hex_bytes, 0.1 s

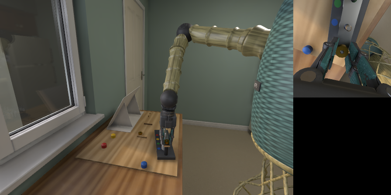R 114 438 686, 0 100 1, 100 0 -7, 27. Base. Camera 563, 0 28 96, 100 -1 0

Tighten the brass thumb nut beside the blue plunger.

8008008007FD80AA8BFFF800800800
